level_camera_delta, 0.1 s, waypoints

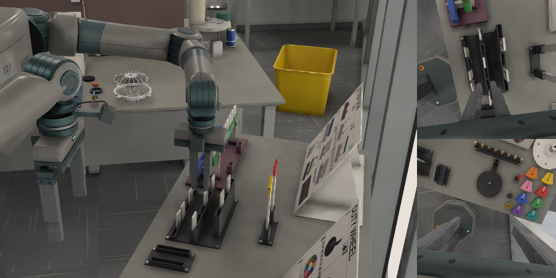R -245 588 840, 0 100 0, -9 0 -100, 128. L -8 785 1250, 0 100 1, 97 0 -25, 21. Base. Camera 921, 1 46 89, 100 -2 0

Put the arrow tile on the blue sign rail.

R500500500 L486542440499500500500 B500500500
